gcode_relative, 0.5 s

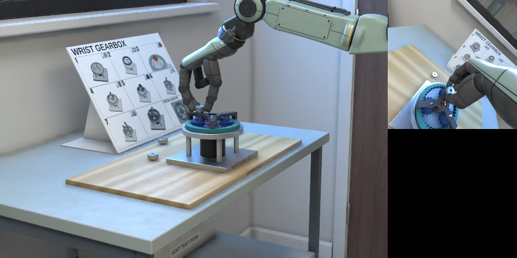R 509 127 145, 1 0 -100, 99 16 1, 16, tips 19 38 148, 31 73 150, 8 73 149, -13 50 68. Camera -422 1288 451, 62 -75 -24, -78 -63 -2

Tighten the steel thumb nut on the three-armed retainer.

G91 G1 X0.5 Y0.7 Z-0.1 A0.1 B-0.3 C-31.8 S1.3
M100 (thumb) -0.1 -3.0 1.0
M100 (index) 0.0 0.9 0.2
M100 (middle) 0.2 1.4 0.9
